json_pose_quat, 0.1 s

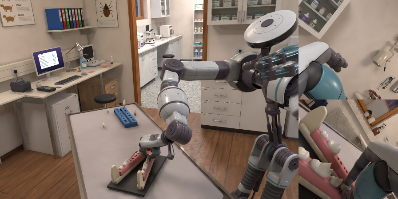R 708 72 83, -4 -47 -88, 82 -52 25, 2, tips 21 43 153, 24 74 155, 9 56 79. L 548 583 599, 91 -35 -22, -39 -91 -17, 119, tips 21 14 152, 30 -130 154, 6 -130 154. Base. Camera 939 1098 740, -22 -92 -33, -97 25 -5
{"right": {"position": [0.708, 0.072, 0.083], "rotation": [0.209, 0.863, 0.441, -0.130], "gripper": 0.002, "thumb": [0.021, 0.043, 0.153], "index": [0.024, 0.074, 0.155], "middle": [0.009, 0.056, 0.079]}, "left": {"position": [0.548, 0.583, 0.599], "rotation": [0.057, 0.752, -0.209, 0.623], "gripper": 0.119, "thumb": [0.021, 0.014, 0.152], "index": [0.030, -0.130, 0.154], "middle": [0.006, -0.130, 0.154]}, "base": [0.000, 0.000, 0.000]}

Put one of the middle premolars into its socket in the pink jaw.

{"right": {"gripper": 0.006, "thumb": [0.021, 0.040, 0.153], "index": [0.023, 0.077, 0.155]}}
